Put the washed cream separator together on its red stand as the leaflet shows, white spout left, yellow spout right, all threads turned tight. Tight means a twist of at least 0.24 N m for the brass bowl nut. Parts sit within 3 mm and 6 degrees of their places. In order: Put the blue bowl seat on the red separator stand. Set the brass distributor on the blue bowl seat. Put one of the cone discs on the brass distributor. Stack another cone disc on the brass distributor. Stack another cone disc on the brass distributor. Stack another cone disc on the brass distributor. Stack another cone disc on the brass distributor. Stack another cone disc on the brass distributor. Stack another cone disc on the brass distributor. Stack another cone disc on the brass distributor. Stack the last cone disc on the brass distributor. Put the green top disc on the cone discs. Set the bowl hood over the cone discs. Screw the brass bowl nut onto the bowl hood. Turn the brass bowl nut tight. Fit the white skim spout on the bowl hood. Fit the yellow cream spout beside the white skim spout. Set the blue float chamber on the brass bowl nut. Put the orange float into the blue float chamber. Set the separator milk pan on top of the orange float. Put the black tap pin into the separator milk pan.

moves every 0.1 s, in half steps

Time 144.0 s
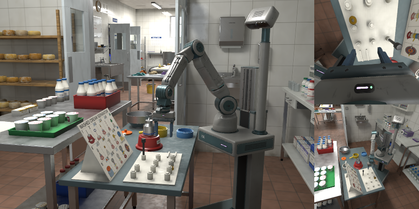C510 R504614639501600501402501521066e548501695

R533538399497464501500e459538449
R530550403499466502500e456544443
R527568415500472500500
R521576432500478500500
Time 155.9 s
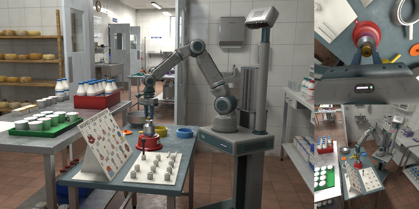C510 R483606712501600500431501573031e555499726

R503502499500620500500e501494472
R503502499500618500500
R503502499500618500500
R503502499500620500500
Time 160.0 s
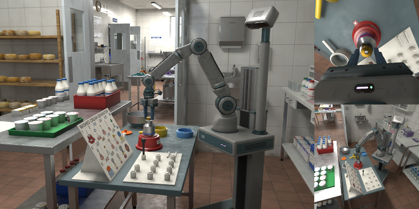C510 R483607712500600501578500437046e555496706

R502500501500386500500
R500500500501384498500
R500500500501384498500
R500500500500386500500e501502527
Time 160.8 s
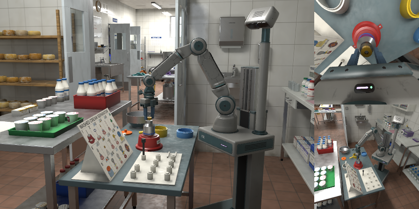C510 R483607712500600501570499572046e555497715

R500500500500386500500
R500500500500386500500e499504531
R500500500500386500500
R500500500501384498500
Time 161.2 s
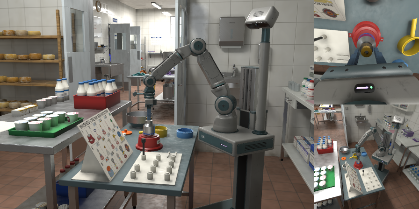C510 R483607712500600500489500599046e555497720

R500500500501384498500
R501500498501386498500
R500500500499386497500e497510537
R500500500498386499500
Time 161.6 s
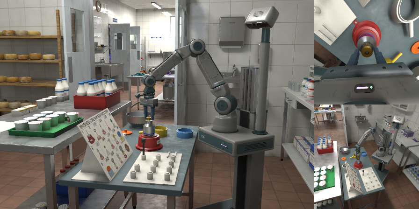C510 R483606712501600500421500562046e555499726

R499500502500386500500
R502500501500384500500
R501500498501384498500
R500500500501386498500e496518543
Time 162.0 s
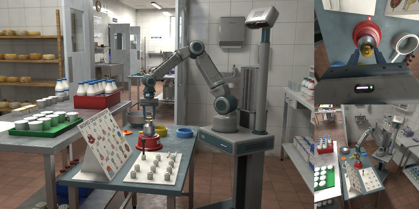C510 R483606712501600500401501487046e555501733

R500500500500386500500
R500500500500386500500
R500500500500384500500
R500500500501386498500
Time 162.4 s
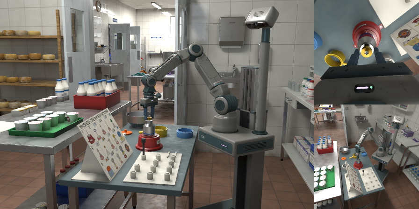C510 R483606712500600501440501420046e554505741

R500500500499388497500e491530549
R500500500498392499500
R500500500500412500500
R500500500500436500500
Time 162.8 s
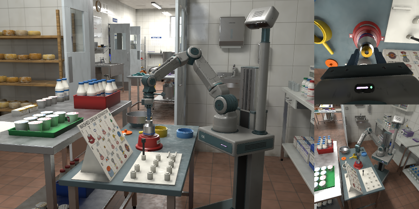C510 R483606712500600500502500400046e553511750

R501500498500462500500
R500500500500478500500
hold
hold
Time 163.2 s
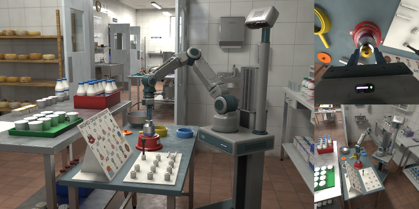C510 R483606712500600500516500401046e552512752

hold
R500500500500500500460
R500500500500500500460
R500500500500500500469
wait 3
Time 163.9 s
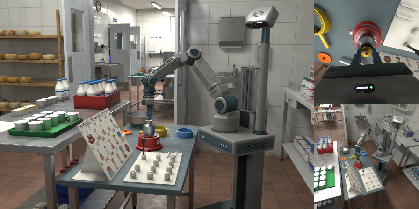C510 R483606712500600500516500401031e552512752

R500500500500520500500
R498500499500542500500
R498500499500572500500
R498500499499594502500e505478467
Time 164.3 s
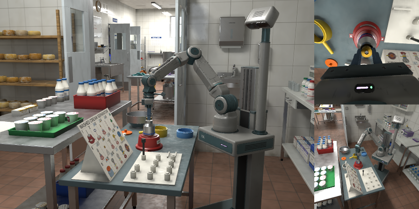C510 R483606712501600500498500400031e553510749

R498500499499610502500
R498500499499614502500
R498500499499616502500
R500500500499614502500
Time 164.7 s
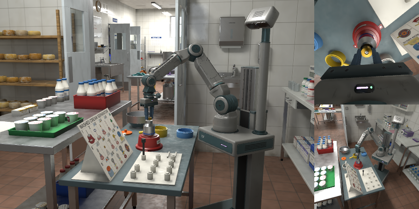C510 R483606712501600500424501435031e554505740

R500500500499614502500
R500500500499616502500
R500500500499616502500e504486464
R500500500499616502500
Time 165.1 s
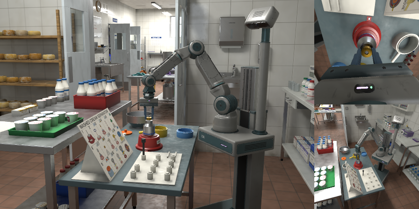C510 R483606712501600500400501509031e555501732

R500500500501614503500
R500500500502614501500
R500500500502614501500
R502500501502616501500
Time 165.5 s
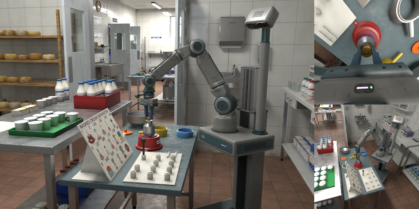C510 R483607712501600500436501577031e555499725

R502500501502616501500e502492475
R502500501500616500500
R503500499500614500500
R503500499500614500500
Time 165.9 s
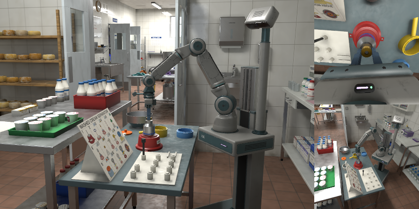C510 R483607712501600500500500600031e555497720

R501500498500616500500
R501500498500616500500
R501500498500616500500
R501500498500614500500
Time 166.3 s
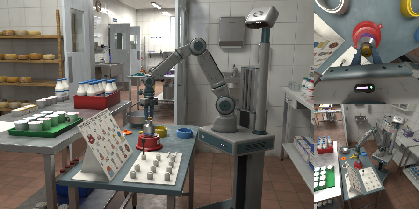C510 R483607712501600500571500570031e555497714

R501500498500614500500
R501500498500614500500e499500483
R501500496500616500500
R501500496500616500500
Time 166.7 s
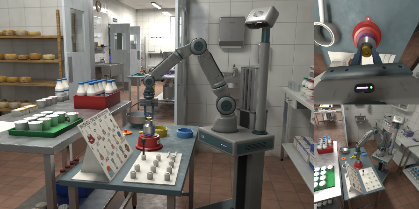C510 R483607712500600500599500489031e555496710

R499500497500616500500
R499500497500614500500
R499500497500612500500
R499500497500608500500
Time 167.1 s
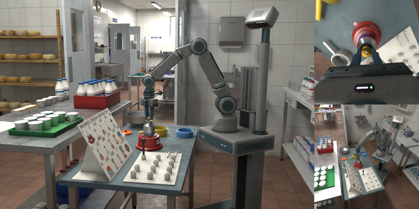C510 R483607712501600501562500422031e555496705

R499500497500588500500
R499500497500566500500
R498500499500540500500
R498500499500522500500
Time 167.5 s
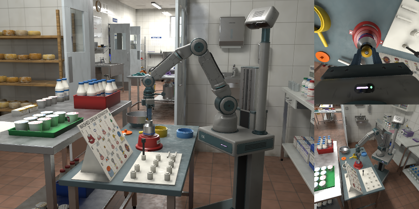C510 R483607712501600501518501402031e555496702

hold
hold
hold
R498500499500498500515
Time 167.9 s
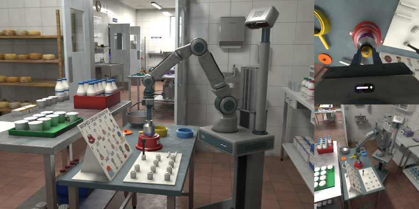C510 R483607712501600501514501401031e555496702

hold
hold
hold
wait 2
R500500500500482500500e501500513
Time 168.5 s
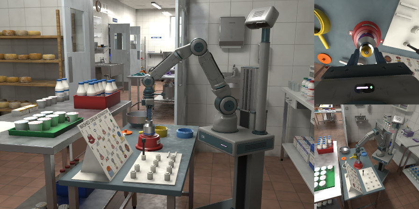C510 R483607712501600501515501401046e554497702

R500500500500458500500
R502500501500428500500
R500500500500406500500
R500500500500392500500
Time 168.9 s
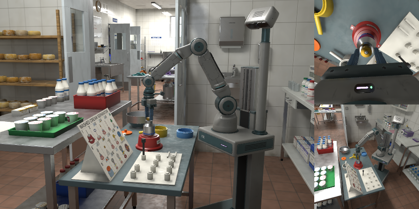C510 R483607712501600501555500417046e555496705

R500500500498388499500
R502500501500386500500
R500500500500384500500
R500500500500384500500e500500529
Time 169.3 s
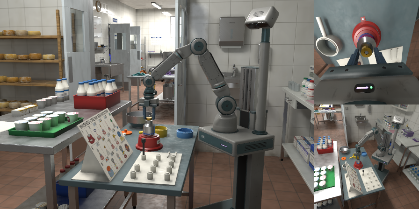C510 R483607712500600501598500480046e555496709

R500500500500386500500
R500500500500386500500
R500500500500384500500
R500500500500384500500
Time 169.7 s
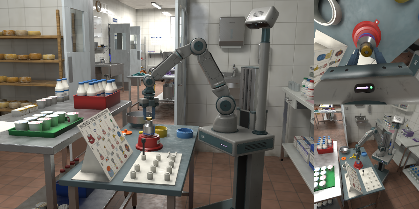C510 R483607712500600500583500555046e555497714

R502500501500386500500
R502500501501386498500e499504528
R500500500501386498500
R499500502500386500500
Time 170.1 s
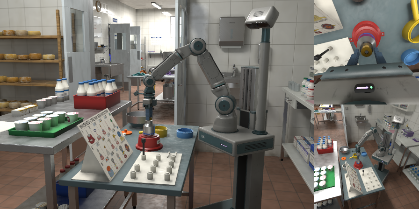C510 R483607712501600500520500598046e555497719

R500500500500384500500
R501500498500384500500
R498502499500386500500e499508535
R500500500500386500500
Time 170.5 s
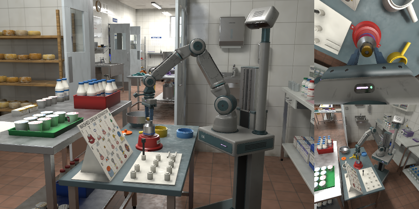C510 R483607712501600500452500588046e555498724

R502500501500386500500
R500500500500384500500
R500502500500384500500
R500500500500386500500e497516541
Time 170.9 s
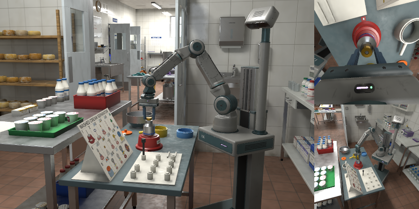C510 R483607712500600500402501518046e555500731

R500500500500386500500
R500500500500386500500
R500500500500386500500
R501500498500386500500
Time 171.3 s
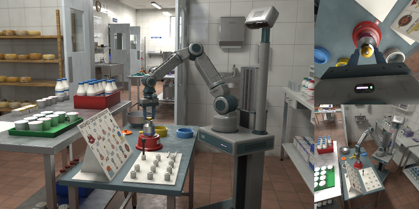C510 R483607712501600500418500443046e554504739

R500500500500386500500e494528549
R500500500500386500500
R499500502500392500500
R500500500500412500500
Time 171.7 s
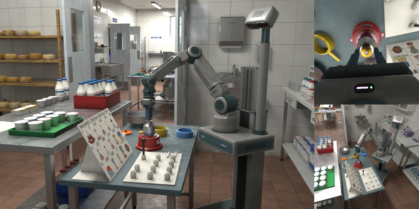C510 R483607712501600500481500402046e553510748

R500500500500436500500
R500500500500462500500
R501500498500478500500
hold
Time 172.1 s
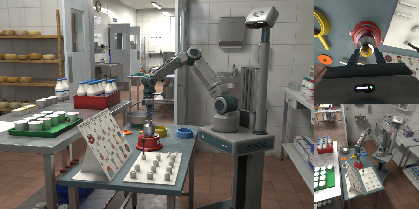C510 R483607712501600500512500401046e552512752

R500500500
hold
hold
hold
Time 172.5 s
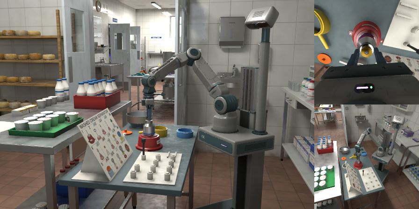C510 R483607712501600500514500401046e552512752

R500500500500500500460
R500500500500500500460
R500500500500500500469
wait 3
R500500500500520500500
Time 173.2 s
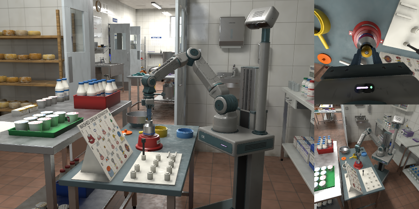C510 R483607712501600500514500401031e552512752

R500500500500542500500
R501500498500572500500e505480474
R501500498500594500500
R501500498500608500500
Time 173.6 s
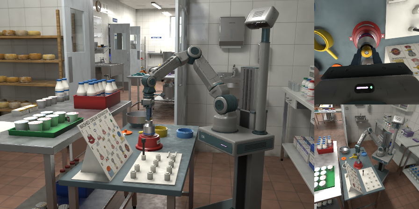C510 R483607712501600500471500404031e553509747

R501500498500614500500
R501500498500616500500
R501500498500616500500
R501500498500614500500e505482460
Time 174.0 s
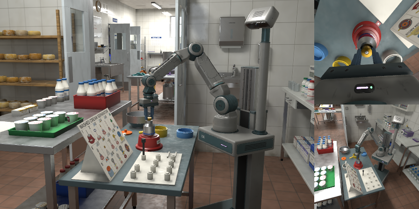C510 R483607712501600500417500445031e554503738

R501500498500614500500
R501500498500614500500
R501500498500616500500
R501500498500616500500
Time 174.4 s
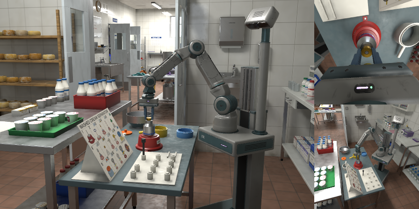C510 R483607712501600500404501529031e555500730

R501500498500616500500e502488468
R501500498500614500500
R501500498500614500500
R501500498500616500500
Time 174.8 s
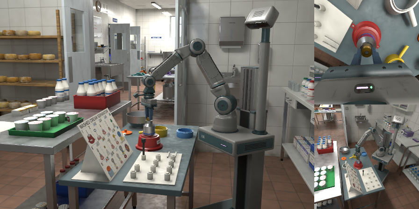C510 R483607712501600500454501589031e555498723

R501500498500616500500
R501500498500616500500e503496478
R501500498500614500500
R501500498500614500500
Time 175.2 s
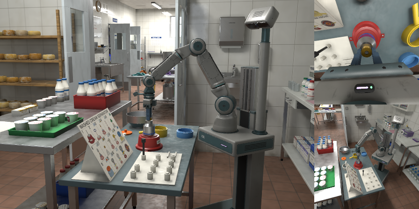C510 R483607712501600500522500598031e555497718

R501500498500614500500
R501500498500616500500
R501500498500616500500
R501500498500616500500
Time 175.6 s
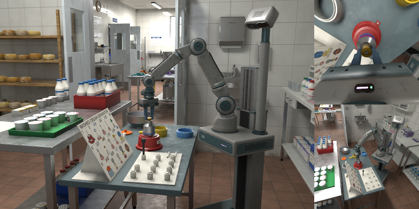C510 R483607712501600500589499545031e555497713

R501500498500614500500
R501500498500614500500e500498481
R501500498500616500500
R501500498500616500500
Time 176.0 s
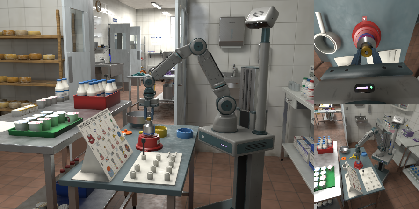C510 R483607712501600500595500468031e555496709

R501500498500614500500
R501500498500612500500
R501500498500608500500
R501500498500590500500
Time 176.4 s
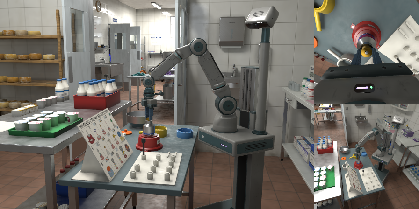C510 R483607712501600501546500411031e554497704

R501500498500566500500
R501500498500540500500e500500500
R501500498500520500500
R501500498500508500500
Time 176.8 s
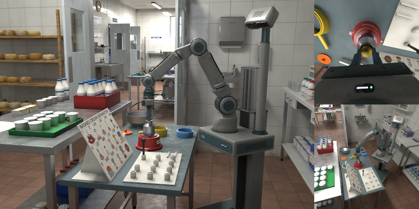C510 R483607712501600501514500401031e554497703

hold
hold
R501500498500498500515
hold
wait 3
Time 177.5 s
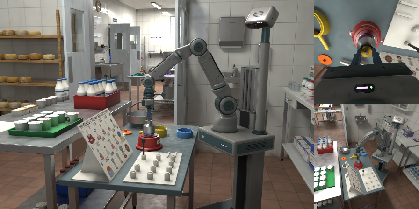C510 R483607712501600501513500401033e554497703

hold
hold
hold
R500500500500482500500
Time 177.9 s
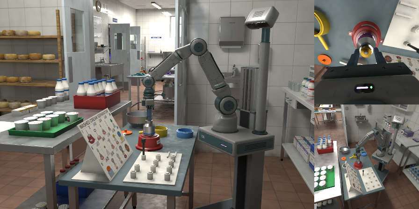C510 R483607712501600501514500401046e554497703

R500500500500458500500
R499498502500428500500
R499498502500406500500
R499500502500392500500
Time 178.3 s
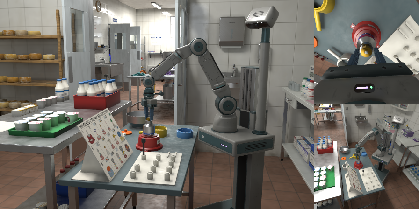C510 R483607712501600501561500421046e555496705

R502500501500386500500
R502500501500386500500
R500500500500386500500e501500527
R500500500500386500500
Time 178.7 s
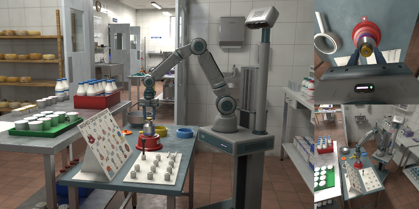C510 R483607712500600500599500487046e555496709

R499500502500384500500
R500500500500384500500
R500500500500384500500
R500500500500386500500
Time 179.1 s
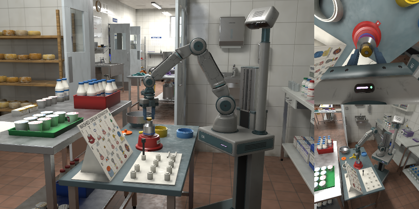C510 R483607712500600500578500562046e555497713

R500500500501386498500e500504529
R500500500501386498500
R500500500500386500500
R500500500500384500500
